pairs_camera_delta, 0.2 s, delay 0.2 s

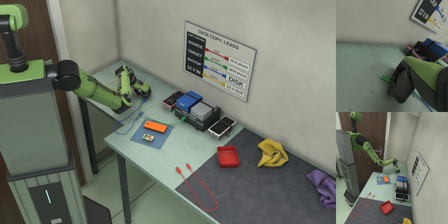R -143 -95 2136, 0 66 75, 100 3 -2, 0, tips 17 37 106, 19 52 108, 7 44 73, -10 40 65. Base. Camera 1305, 1 -76 -65

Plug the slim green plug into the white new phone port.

position x=+0 y=-5 z=-5 rotation rx=-0.3 ry=+0.3 rz=-0.4 thumb thumb_x=+0 thumb_y=+4 thumb_z=-1 index index_x=+0 index_y=-4 index_z=-2 middle middle_x=+0 middle_y=+0 middle_z=-1 ring ring_x=+0 ring_y=+0 ring_z=-1 | base forward=+0 left=+0 turn_left=+0.0
